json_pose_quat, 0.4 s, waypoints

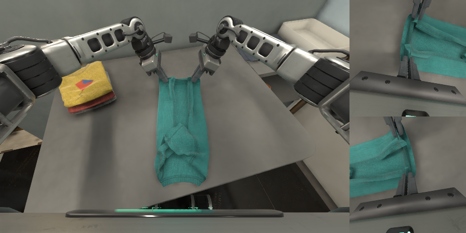R 574 -81 837, -2 42 -91, 100 0 -2, 4. L 572 40 836, -2 -42 -91, -100 -1 2, 4. Base. Head 0 56. Camera 111 0 1245, 56 0 -83, 0 -100 0
{"right": {"position": [0.574, -0.081, 0.837], "rotation": [0.160, -0.691, -0.690, -0.145], "gripper": 0.004}, "left": {"position": [0.572, 0.040, 0.836], "rotation": [0.161, 0.695, -0.686, 0.146], "gripper": 0.004}, "base": [0.000, 0.000, 0.000], "head": [-0.001, 0.980]}

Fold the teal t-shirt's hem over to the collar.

{"right": {"position": [0.572, -0.081, 0.843], "gripper": 0.000}, "left": {"position": [0.570, 0.040, 0.842], "rotation": [0.161, 0.694, -0.686, 0.146], "gripper": 0.000}, "head": [-0.001, 0.978]}
